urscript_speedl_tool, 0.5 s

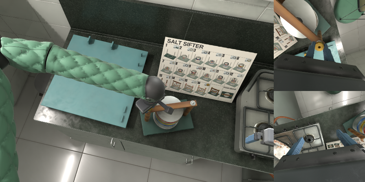R 465 784 109, 0 100 0, -97 0 24, 110. L 53 870 275, 1 100 0, -78 0 -62, 27. Camera 1088, 0 93 38, 100 0 0

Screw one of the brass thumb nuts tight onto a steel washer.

speedl(in_tool([0.000, 0.000, 0.000, 0.00, 0.00, 0.00]), a=5) # right
rq_move(0) # right
speedl(in_tool([0.000, -0.001, 0.014, 0.00, 0.00, 0.02]), a=5) # left
rq_move(216) # left
